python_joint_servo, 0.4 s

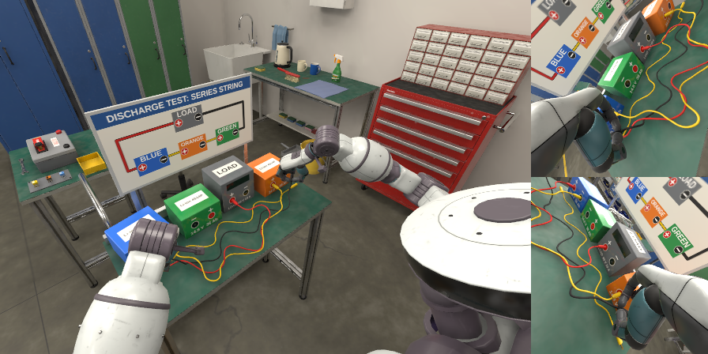R joints 90 54 -38 114 59 -84 6, 762 -276 899, 13 -20 -97, 83 55 -1, 0, tips 24 44 133, 28 70 135, 9 56 78. L joints 91 55 -39 117 58 -85 11, 745 275 897, 11 21 -97, -86 52 2, 0, tips 23 -44 133, 27 -70 136, 9 -56 79. Torso joints 271. Base. Camera 207 376 1571, 58 -54 -61, -67 -74 1
right.servo_j([1.578, 0.939, -0.659, 1.998, 1.031, -1.459, 0.110])
right.gripper.move(0.000)
right.move_thumb(0.024, 0.044, 0.133)
right.move_index(0.028, 0.070, 0.135)
right.move_middle(0.009, 0.056, 0.078)
left.servo_j([1.587, 0.966, -0.687, 2.044, 1.018, -1.476, 0.189])
left.gripper.move(0.000)
left.move_thumb(0.023, -0.044, 0.133)
left.move_index(0.027, -0.070, 0.136)
left.move_middle(0.009, -0.056, 0.079)
torso.move(0.271)
base.move(0.000, 0.000, 0.000)

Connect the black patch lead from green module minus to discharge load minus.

right.servo_j([1.614, 0.844, -0.681, 1.921, 1.180, -1.430, -0.129])
right.move_thumb(0.026, 0.052, 0.129)
right.move_index(0.029, 0.061, 0.130)
left.servo_j([1.624, 0.880, -0.712, 1.967, 1.190, -1.424, -0.069])
left.move_thumb(0.025, -0.053, 0.129)
left.move_index(0.029, -0.060, 0.131)
